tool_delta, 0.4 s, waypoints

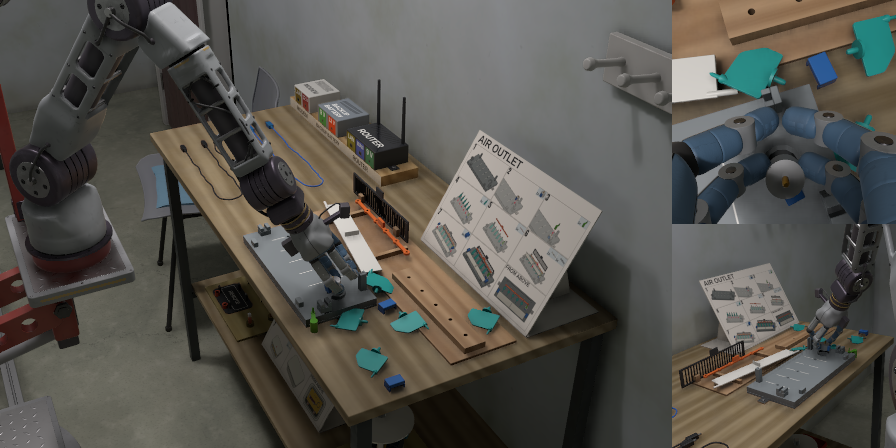R 3 920 1307, 52 85 8, 17 -2 -99, 1, tips 18 -10 143, 18 7 142, -18 17 145, -18 -17 146. Base. Camera 980, -1 52 85, 100 1 0

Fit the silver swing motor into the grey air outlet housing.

R499497500499499501503t500495502i500505502m500494498r500506498 B500500500
